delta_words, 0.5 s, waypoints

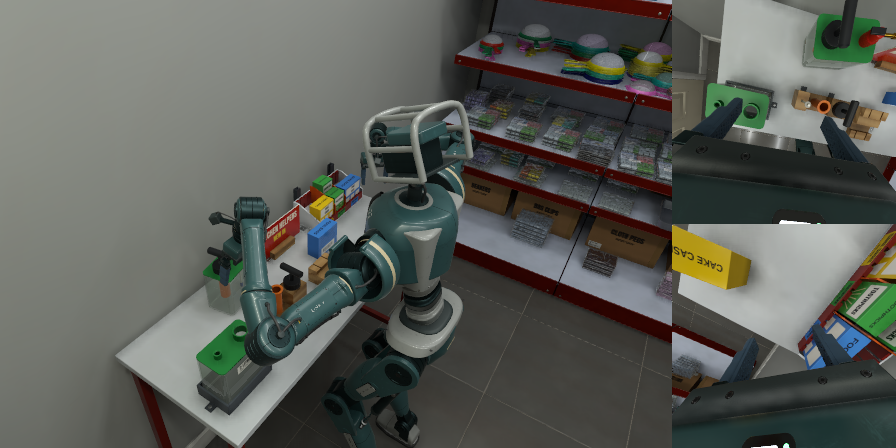R 177 1015 1636, 0 100 0, -98 0 -19, 76. L -222 848 932, -21 97 14, 55 0 84, 110. Base. Camera 1170, 2 60 80, 100 -3 0

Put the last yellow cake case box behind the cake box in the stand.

R right 83 down 13 near 69 ccw 40 L right 0 B500500500
